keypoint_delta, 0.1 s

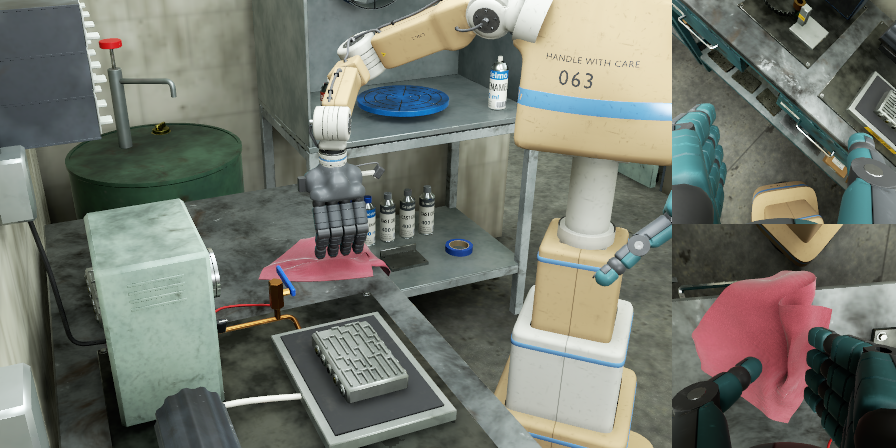R -20 765 1507, -1 100 0, 27 0 -96, 55, tips 0 -42 180, 43 39 183, 14 39 183, -14 39 183, -43 39 183. L 480 589 949, -41 82 -40, -87 -21 45, 156, tips 0 97 180, 43 -93 183, 14 -93 183, -14 -93 183, -43 -93 183. Camera 837, -1 44 90, 100 2 0

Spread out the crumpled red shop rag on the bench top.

R482508482502493524492506513t500499500i500499500m500499500r500499500l500499500 L500500500
